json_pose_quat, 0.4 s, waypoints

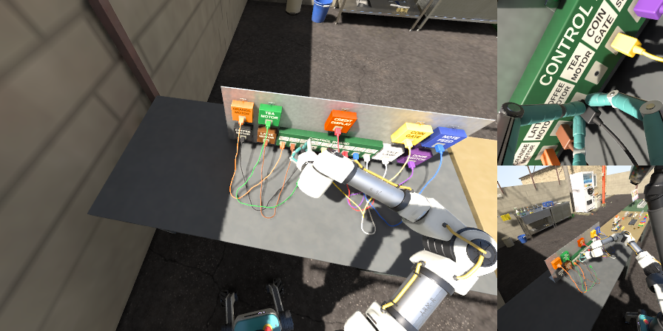R 788 -326 85, 75 -30 -60, -56 19 -80, 8, tips 0 1 195, 13 6 200, -14 7 200. Base. Camera 407 -17 744, 46 -8 -89, -18 -98 0
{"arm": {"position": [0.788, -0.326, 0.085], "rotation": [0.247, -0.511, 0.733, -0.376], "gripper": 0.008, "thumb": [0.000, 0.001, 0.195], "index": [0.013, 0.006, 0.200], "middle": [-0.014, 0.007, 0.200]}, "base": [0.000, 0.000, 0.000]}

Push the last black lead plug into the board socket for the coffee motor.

{"arm": {"position": [0.785, -0.325, 0.086], "rotation": [0.247, -0.510, 0.734, -0.374], "gripper": 0.017, "thumb": [0.000, -0.010, 0.197], "index": [0.018, 0.009, 0.200], "middle": [-0.019, 0.010, 0.200]}}
